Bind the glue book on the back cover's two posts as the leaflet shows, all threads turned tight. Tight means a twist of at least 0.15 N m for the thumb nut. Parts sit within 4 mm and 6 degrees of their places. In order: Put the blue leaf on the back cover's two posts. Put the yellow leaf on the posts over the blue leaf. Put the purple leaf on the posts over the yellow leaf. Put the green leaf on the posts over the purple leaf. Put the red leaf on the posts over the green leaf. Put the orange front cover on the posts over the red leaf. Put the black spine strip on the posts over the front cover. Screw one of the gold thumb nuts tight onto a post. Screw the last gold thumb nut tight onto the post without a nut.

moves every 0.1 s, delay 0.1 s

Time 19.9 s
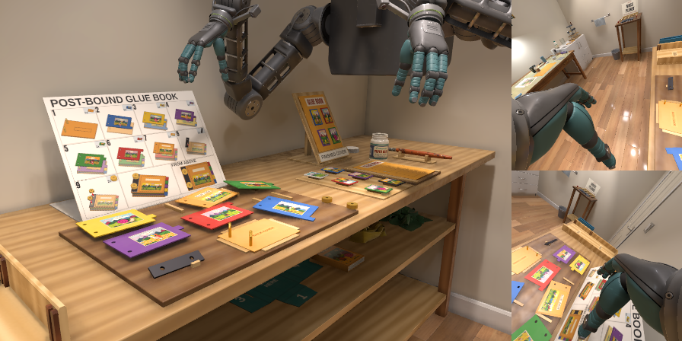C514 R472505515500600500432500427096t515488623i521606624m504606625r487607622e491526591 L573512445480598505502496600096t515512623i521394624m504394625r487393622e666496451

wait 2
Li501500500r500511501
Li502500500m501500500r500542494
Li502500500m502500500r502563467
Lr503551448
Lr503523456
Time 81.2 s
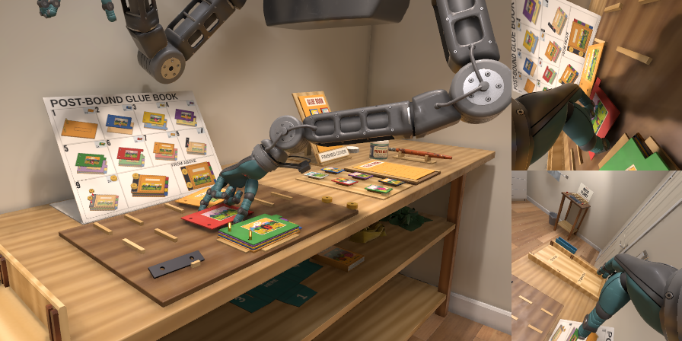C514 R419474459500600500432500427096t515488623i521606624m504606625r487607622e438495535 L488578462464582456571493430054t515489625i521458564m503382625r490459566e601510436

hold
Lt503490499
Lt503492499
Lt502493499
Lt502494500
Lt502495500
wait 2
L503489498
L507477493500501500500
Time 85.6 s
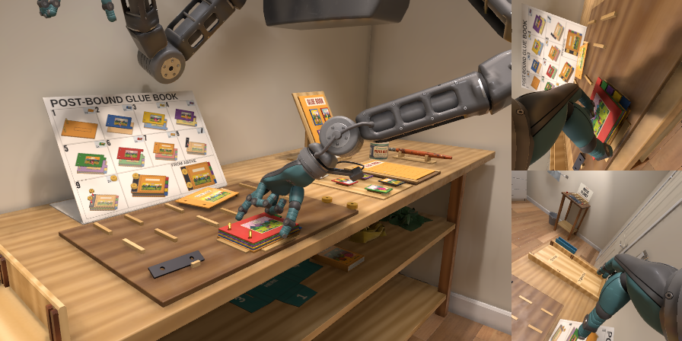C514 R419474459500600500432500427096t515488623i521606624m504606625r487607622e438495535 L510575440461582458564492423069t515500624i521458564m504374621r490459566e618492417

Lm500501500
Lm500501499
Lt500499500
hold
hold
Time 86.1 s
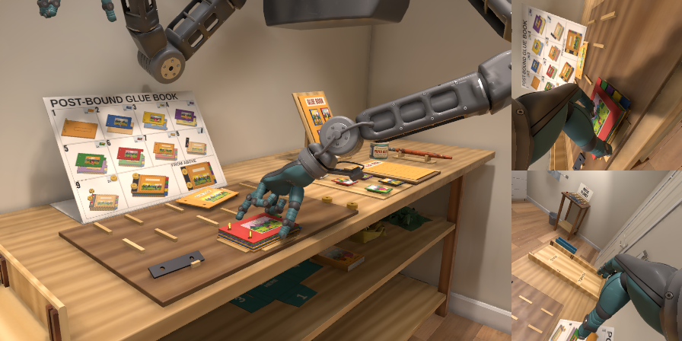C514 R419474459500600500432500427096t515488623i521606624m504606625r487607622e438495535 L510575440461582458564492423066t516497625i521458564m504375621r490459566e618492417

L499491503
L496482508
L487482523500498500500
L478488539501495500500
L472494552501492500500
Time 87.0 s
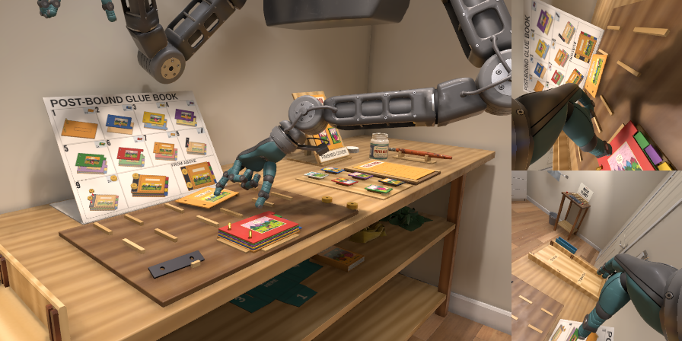C514 R419474459500600500432500427096t515488623i521606624m504606625r487607622e438495535 L495568466467583454574492433066t516497625i521458564m504375621r490459566e607511442

L471503553502490500500
L472504550501492500500
L475506546501494500500
L482508534500496500500
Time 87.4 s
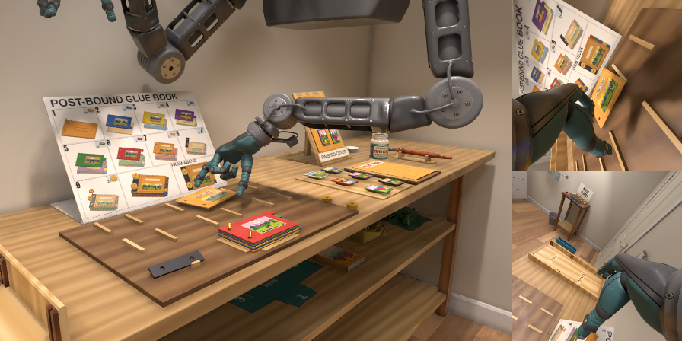C514 R419474459500600500432500427096t515488623i521606624m504606625r487607622e438495535 L484569484473584452581493442066t516497625i521458564m504375621r490459566e598516459

L489509522
L495507510500499500500
L498503503
hold
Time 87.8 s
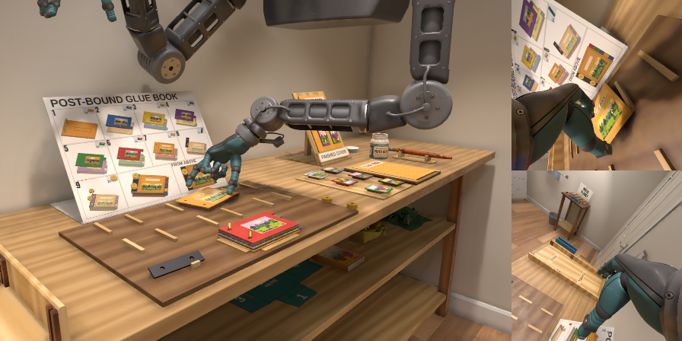C514 R419474459500600500432500427096t515488623i521606624m504606625r487607622e438495535 L479573495475584451583493445066t516497625i521458564m504375621r490459566e591517470

hold
hold
hold
L500507500
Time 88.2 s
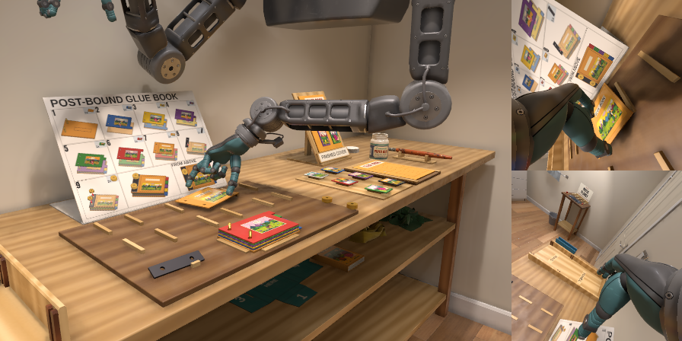C514 R419474459500600500432500427096t515488623i521606624m504606625r487607622e438495535 L479573495475584451583493445066t516497625i521458564m504375621r490459566e591517470

L500513499
L500516499
L500512500
L500507501
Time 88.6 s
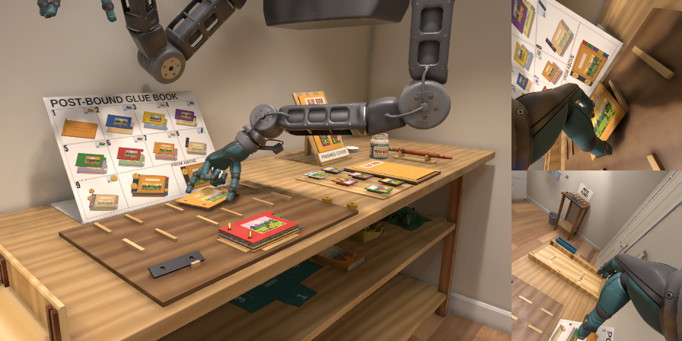C514 R419474459500600500432500427096t515488623i521606624m504606625r487607622e438495535 L479577494475584451583493445066t516497625i521458564m504375621r490459566e590517470

hold
L500501500
Lt500499500
hold
Lm500507503
Lt502490500
Lm500507503
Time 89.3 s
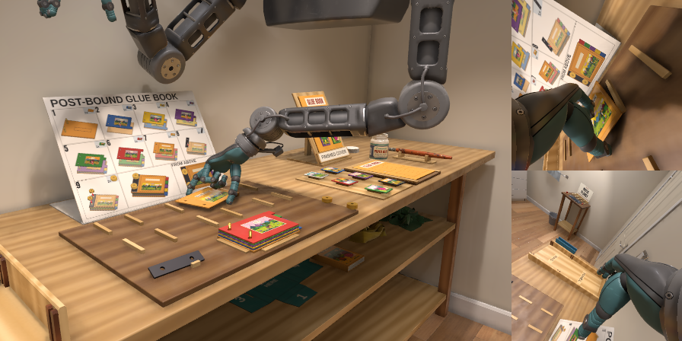C514 R419474459500600500432500427096t515488623i521606624m504606625r487607622e438495535 L479578495475584451583493445065t515498624i521458564m504376621r490459566e590517470

Lm500507502
Lm500507502
Lm501506502
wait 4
L502491497t501494500
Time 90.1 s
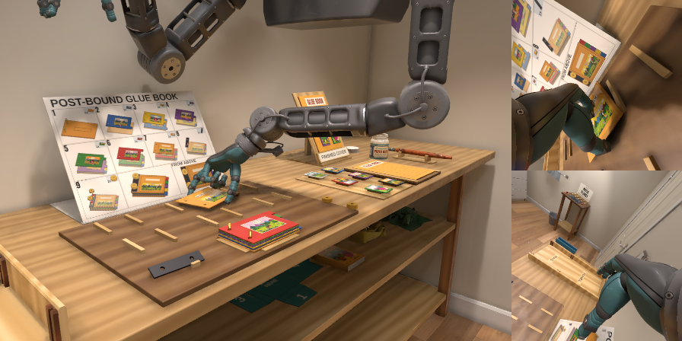C514 R419474459500600500432500427096t515488623i521606624m504606625r487607622e438495535 L479578495475584451583493445058t515493624i521458564m504382624r490459566e590517470

L505482492501501500500
L512477478501503500500
L520481462500505500500
L527486451499507500500
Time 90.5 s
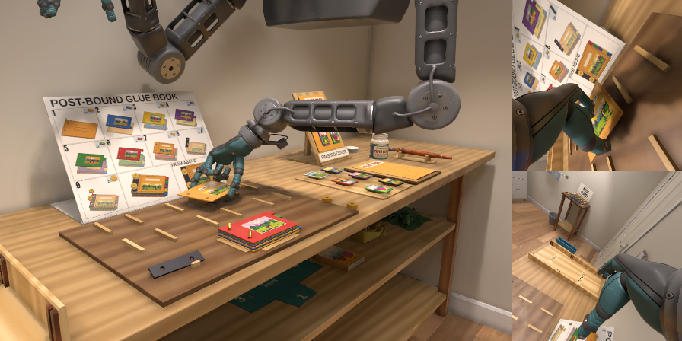C514 R419474459500600500432500427096t515488623i521606624m504606625r487607622e438495535 L483571487473584453581494442058t516493624i521458564m504382624r490459566e596516462

L529490448500508500500
L529493447500509500500t499495500
L529496446500509500500
L529498446500509500500
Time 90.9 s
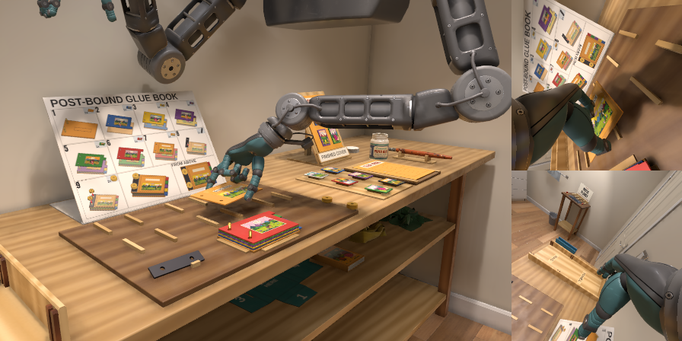C514 R419474459500600500432500427096t515488623i521606624m504606625r487607622e438495535 L495567466467584457574494433058t516493624i521458564m504382624r490459566e609509439

L529500447500508500500
L527502449500507500500
L525503454500506500500
L519505465500504500500
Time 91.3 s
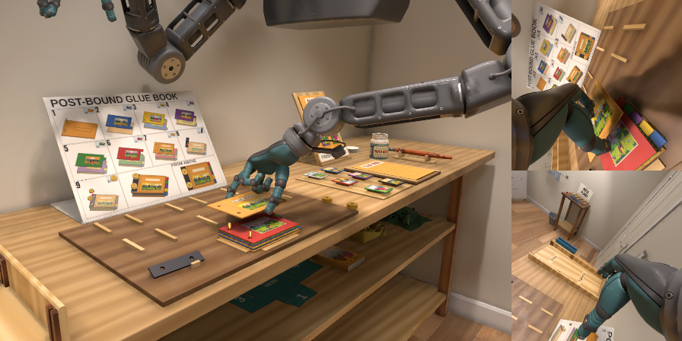C514 R419474459500600500432500427096t515488623i521606624m504606625r487607622e438495535 L505568448464584460567494426058t516493624i521458564m504382624r490459566e616498424

L512506477
L506505490501501499500
hold
L500500499
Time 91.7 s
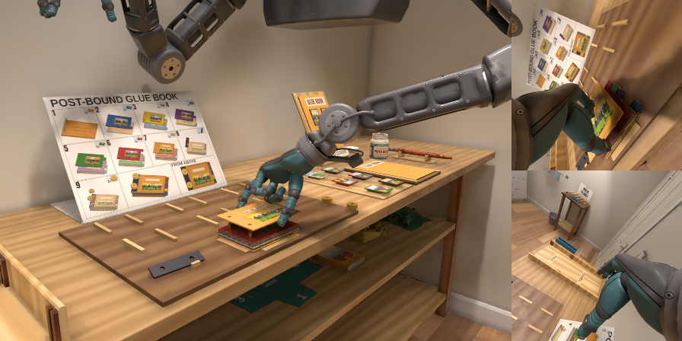C514 R419474459500600500432500427096t515488623i521606624m504606625r487607622e439495535 L510569440463585462565494424058t516493624i521458564m504382624r490459566e619490416

hold
hold
L500503500499499501500
L500505500498498501500
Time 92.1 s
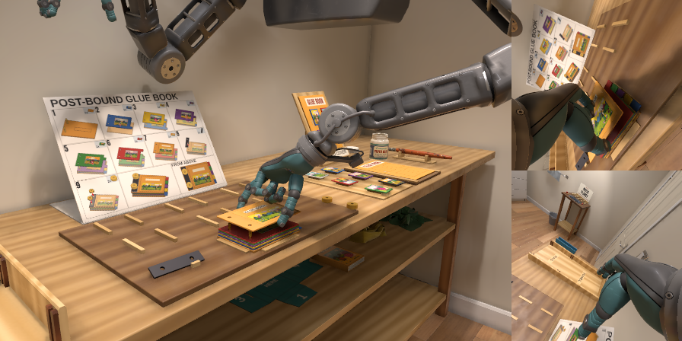C514 R419474459500600500432500427096t515488623i521606624m504606625r487607622e438495535 L510569440463585461565494424058t516493624i521458564m504382624r490459566e619490415

L501506500
L500505500
L500504499
L500504500
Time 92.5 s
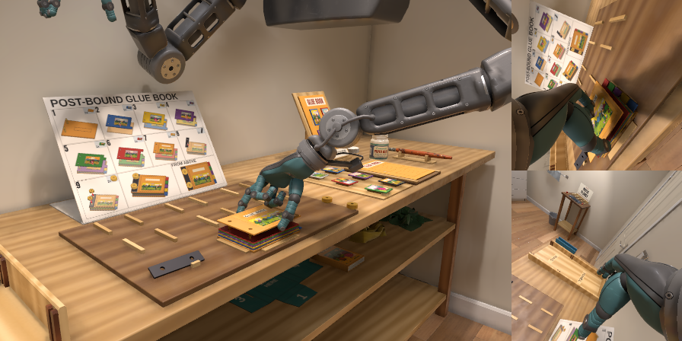C514 R419474459500600500432500427096t515488623i521606624m504606625r487607622e438495535 L510572440463584459566493425058t516493624i521458564m504382624r490459566e619491417

L500505500
L500505500
hold
hold
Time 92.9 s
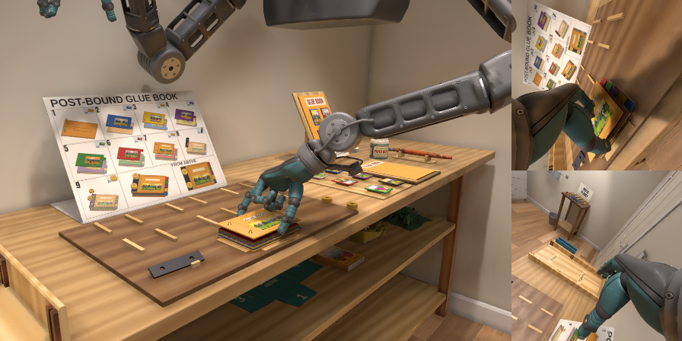C514 R419474459500600500432500427096t515488623i521606624m504606625r487607622e438495535 L510573440463584459566493425058t516493624i521458564m504382624r490459566e619492418

hold
L500502501
L500504501
L500504501
hold
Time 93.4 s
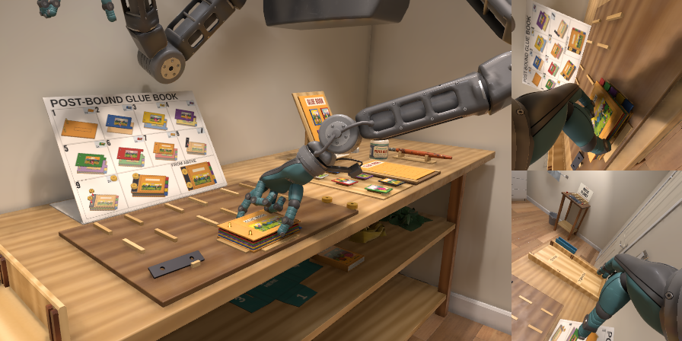C514 R419474459500600500432500427096t515488623i521606624m504606625r487607622e438495535 L510574440463584459566493425058t516493624i521458564m504382624r490459566e619492418

hold
hold
Lt498508499m500493497
Lt498509499
Lt498510499
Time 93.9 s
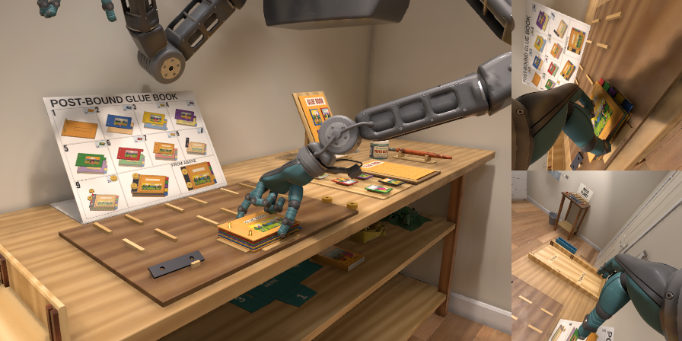C514 R419474459500600500432500427096t515488623i521606624m504606625r487607622e438495535 L510575440463584459566493425065t514498624i521458564m504377622r490459566e619493418

Lt499504500m500497499
Lt500498501m500499500
Lt500495501
hold
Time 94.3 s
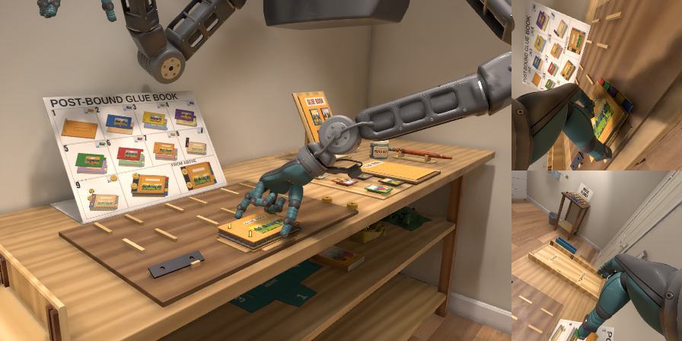C514 R419474459500600500432500427096t515488623i521606624m504606625r487607622e438495535 L510575440463584459566493425070t514501624i521458564m504374621r490459566e619493418

hold
hold
L500493499t500499500
L499486499
L494484495
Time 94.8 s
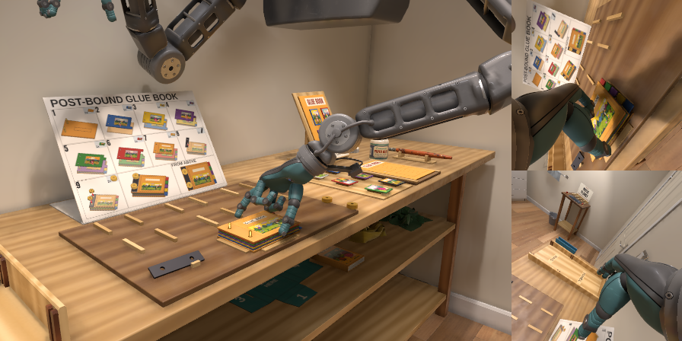C514 R419474459500600500432500427096t515488623i521606624m504606625r487607622e438495535 L510572440463584459566493425066t514497625i521458564m504374621r490459566e619492417

L490487492
L491492493
hold
hold
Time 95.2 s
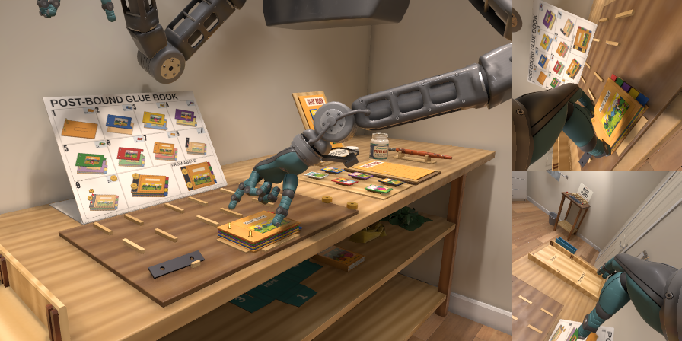C514 R419474459500600500432500427096t515488623i521606624m504606625r487607622e438495535 L507568437463584459566493426066t514497625i521458564m504374621r490459566e617491415

hold
hold
Li499502504m500502501
Lt500504500i499505526m500522505
Lt501509500i500487552m500558496
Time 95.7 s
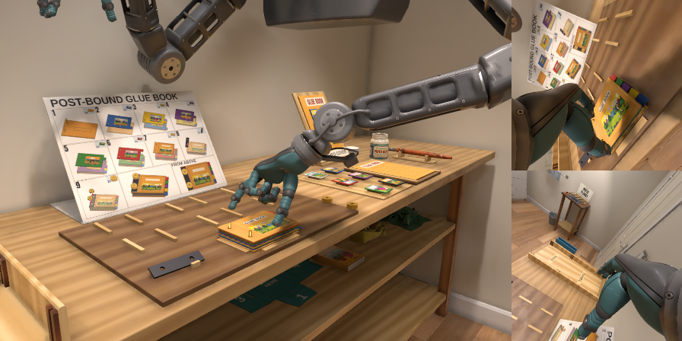C514 R419474459500600500432500427096t515488623i521606624m504606625r487607622e438495535 L507569438463584459566493426064t514497625i520460566m504376622r490459566e618491415

Lt501513499i499449556m501574466
Lt501511499i498438534m502553454
Li497451507m502523461
Li495477496
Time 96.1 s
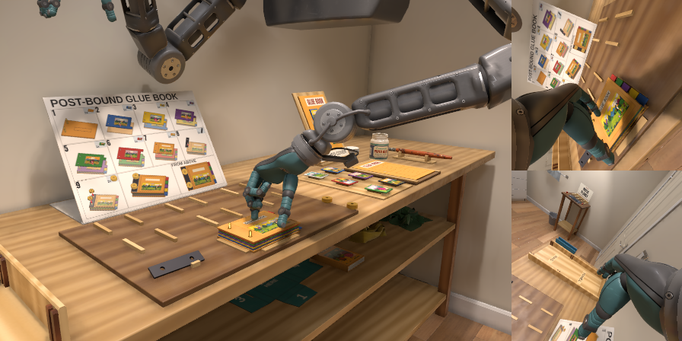C514 R419474459500600500432500427096t515488623i521606624m504606625r487607622e438495535 L507569438463584459566493426064t515511623i519409628m505454586r490459566e618491415

Li497491497m500502493
hold
hold
hold
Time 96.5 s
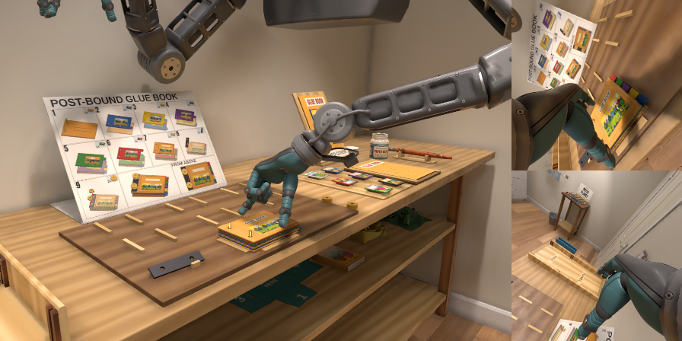C514 R419474459500600500432500427096t515488623i521606624m504606625r487607622e438495535 L507569438463584459566493426071t515512623i516395624m506457575r490459566e618491415

L492495495500489498500t500485501i499511501
L484489490501476496500t500484501
L478487488502466494500t500487499i500513500
L479489485503462493500t500491493i500513489e479534536
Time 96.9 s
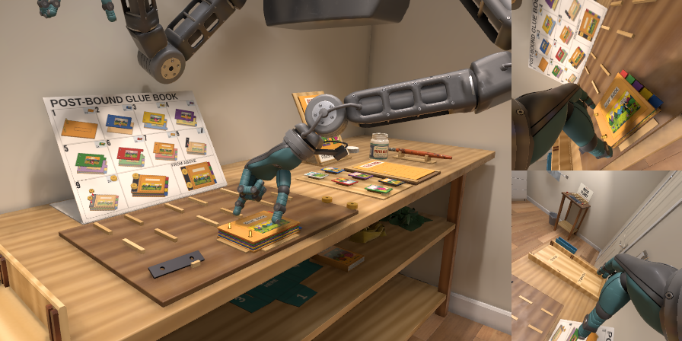C514 R419474459500600500432500427096t515488623i521606624m504606625r487607622e438495535 L503566434479586453583490445050t515497624i515407625m506457575r490459566e615498424

L480491484504461493500t501489485i501514484
L481492485504461494500t501490484i501511484
L482494487505461494500t501490489i502509492
L482495487506460495500t499498497i499500500
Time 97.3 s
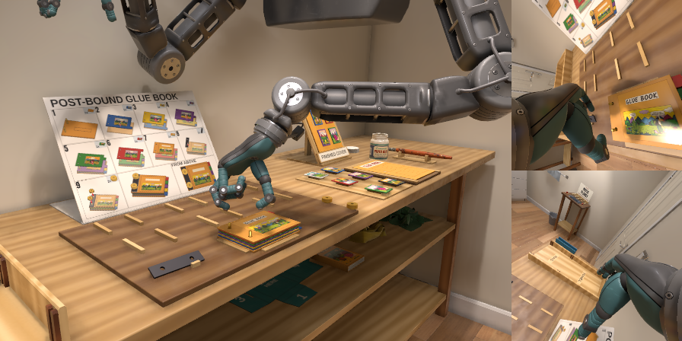C514 R419474459500600500432500427096t515488623i521606624m504606625r487607622e438495535 L496563428512589456598484494029t516484608i516424608m506457575r490459566e602510437

L482496485507460496500t500495498i500502499m500500498r500500498
L483497485507461497500t500499499m500500499r499500500
L485498486507462498500t500496498i501506497m500500499r500500499e456505515
L485498486507462499500t500495498i501507498m500500497r500500497e459499497
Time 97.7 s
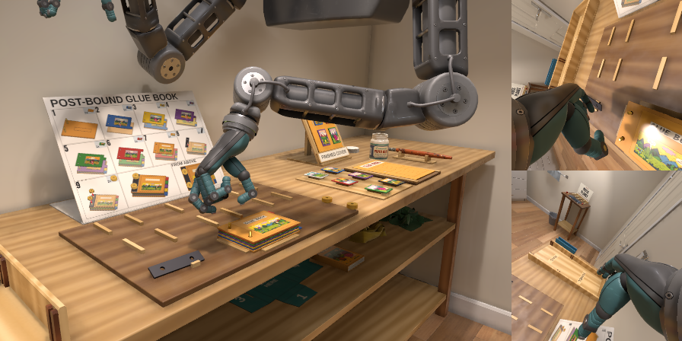C514 R419474459500600500432500427096t515488623i521606624m504606625r487607622e438495535 L490562423534591478587478544024t516480606i517427607m506457573r490459566e584516447

L486498484507461500500t501493498i501508498r500500497e462493483
L486499484508461501500t500502500i500499501m500500501r500500501e465491478
L487500484508462502500t500502501i499497502m500500503e469491485
L488502485507462503500i499496502e471495498
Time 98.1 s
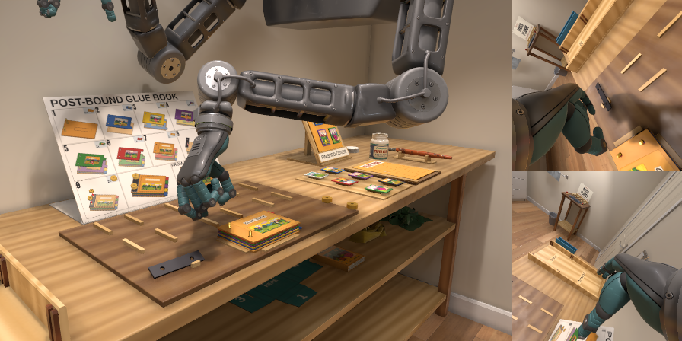C514 R419474459500600500432500427096t515488623i521606624m504606625r487607622e438495535 L485562417537592508553472580020t516478605i517430607m506457573r490459565e570513441

L488502485507461504500
L489504486507461505500
L490505486506462506500
L490507486504462506500e484494499
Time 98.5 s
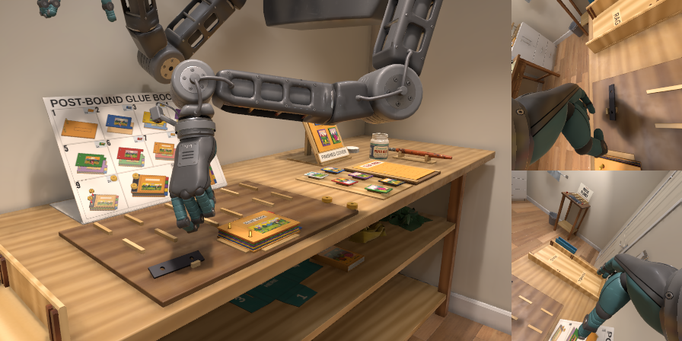C514 R419474459500600500432500427096t515488623i521606624m504606625r487607622e438495535 L480563412519593532507466594021t516478606i517429608m506457574r490459566e560511444

L489509487503462507500e489492487
L490511485502461508500e494491481
L491515488502461508500e496493484
L492519490502462508500e498495487
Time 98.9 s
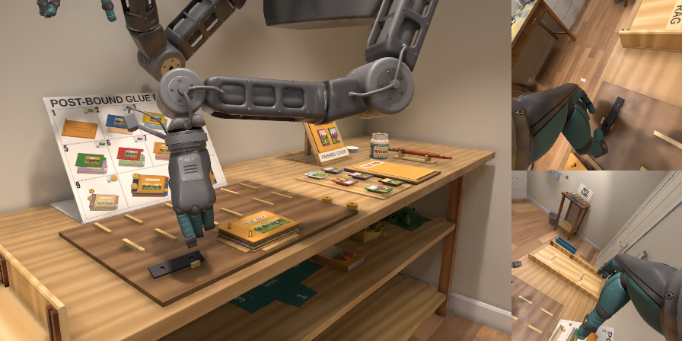C514 R419474459500600500432500427096t515488623i521606624m504606625r487607622e439495535 L476567407493592539468461586021t516478606i517429608m506457574r490459566e557509440

L494522493501468507500e498498496
L497521496500476505500
L499514499500487503500
L500506500
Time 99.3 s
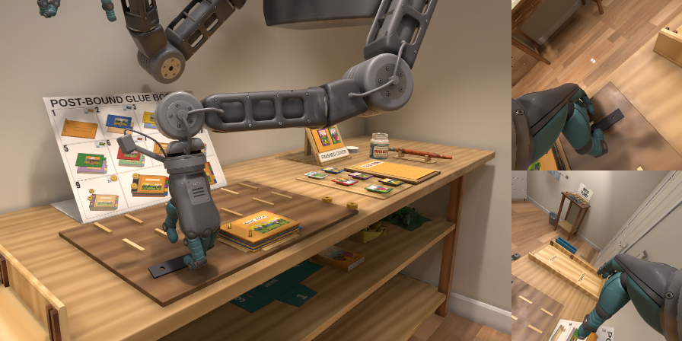C514 R419474459500600500432500427096t515488623i521606624m504606625r487607622e438495535 L473575404471590533440456567021t516478606i517429608m506457574r490459566e555508438

hold
L500500500499500500500
hold
hold
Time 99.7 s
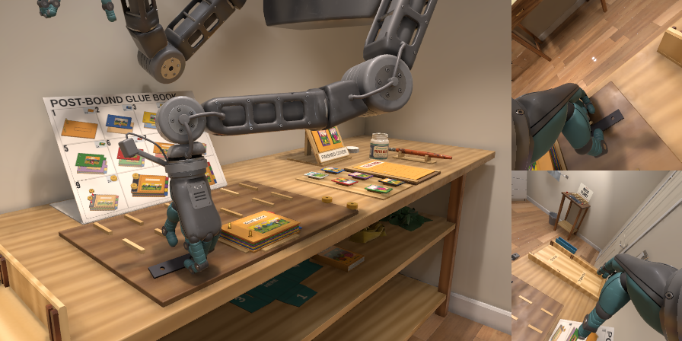C514 R419474459500600500432500427096t515488623i521606624m504606625r487607622e438495535 L473576404469590531439456566021t516478606i517429608m506457574r490459566e555508439

L498505502
L495511505
L494514506
L495511505
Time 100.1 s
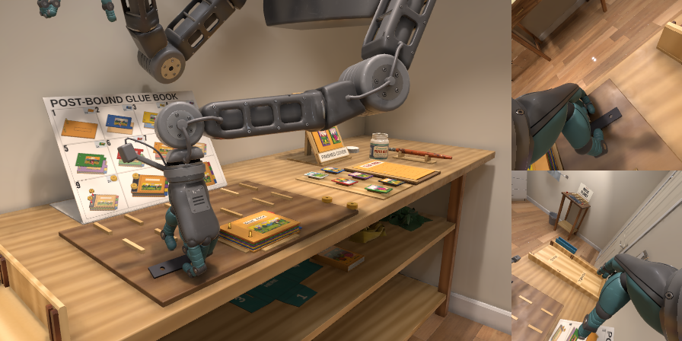C514 R419474459500600500432500427096t515488623i521606624m504606625r487607622e438495535 L472578405470590531439456566021t516478606i517429607m506457574r490459566e554508439

L497509504501500501500
hold
Li500499502
hold
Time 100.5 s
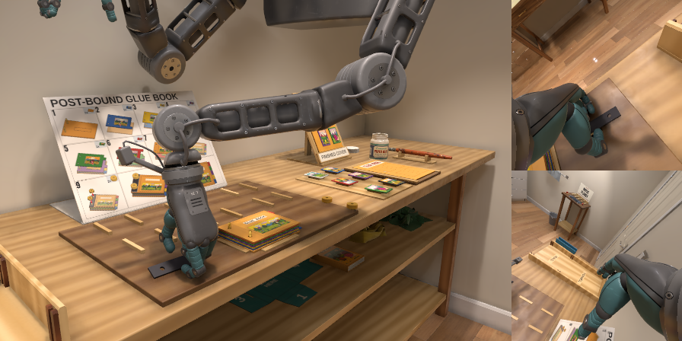C514 R419474459500600500432500427096t515488623i521606624m504606625r487607622e439495535 L471579405470591529438458566020t516478606i517429606m506457574r490459566e553507440

hold
Lt501496501i500503502
Li500503501
Lt501496500i500503501
Lt500497500i500504501
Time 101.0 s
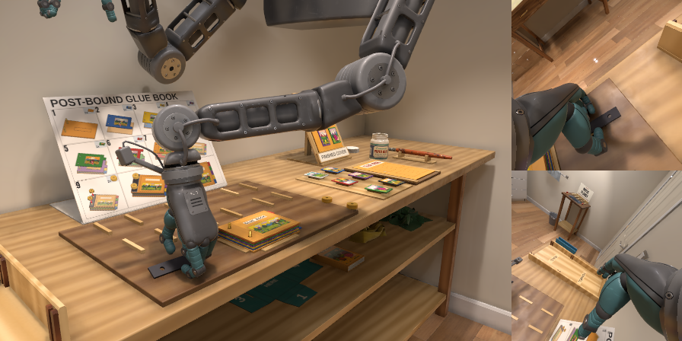C514 R420474459500600500432500427096t515488623i521606624m504606625r487607622e439495535 L472579405471591529437459566017t517475607i517430607m506457574r490459566e553507440

L497507505t500498500
Lt500503500
Li501504501
hold
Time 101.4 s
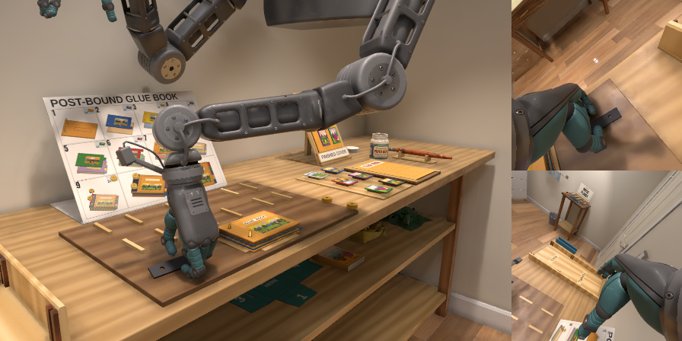C514 R420474459500600500432500427096t515488623i521606624m504606625r487607622e439495535 L472579405471591529437459566014t517473607i517431607m506457574r490459566e553507440

hold
Lt500498500i500501500
Lt500495499i500503499m500500497r500500498
Li500504499r500500497
Lt500496499m500500497r500500497
